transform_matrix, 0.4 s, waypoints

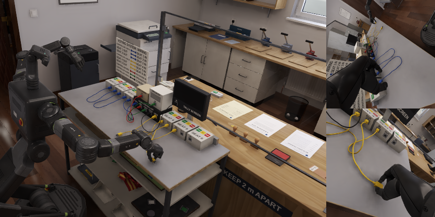R 444 -568 875, 0 3 -100, 100 -8 0, 3, tips 15 34 124, 16 59 125, 7 45 63, -10 43 56, -22 42 50. L 505 398 1075, 34 0 -94, 0 100 0, 20, tips 15 -22 125, 15 -71 126, 6 -43 74, -10 -40 66, -21 -39 59. Base. Camera -446 -1497 1941, 62 62 -49, 74 -67 9
right matrix: 0.078 0.997 0.001 0.444 0.996 -0.078 0.034 -0.568 0.034 -0.002 -0.999 0.875; gripper: 0.003; thumb: 0.015 0.034 0.124; index: 0.016 0.059 0.125; middle: 0.007 0.045 0.063; ring: -0.010 0.043 0.056; little: -0.022 0.042 0.050
left matrix: -0.939 -0.005 0.344 0.505 -0.004 1.000 0.003 0.398 -0.344 0.002 -0.939 1.075; gripper: 0.020; thumb: 0.015 -0.022 0.125; index: 0.015 -0.071 0.126; middle: 0.006 -0.043 0.074; ring: -0.010 -0.040 0.066; little: -0.021 -0.039 0.059
base: 0.000 0.000 0.000

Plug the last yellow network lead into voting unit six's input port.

right matrix: 0.078 0.997 -0.007 0.444 0.992 -0.078 -0.097 -0.567 -0.097 0.001 -0.995 0.874; gripper: 0.001; thumb: 0.017 0.045 0.121; index: 0.018 0.048 0.122
left matrix: -0.939 -0.004 0.345 0.505 -0.005 1.000 -0.002 0.399 -0.345 -0.003 -0.939 1.075; gripper: 0.021; thumb: 0.015 -0.022 0.124; index: 0.015 -0.070 0.126
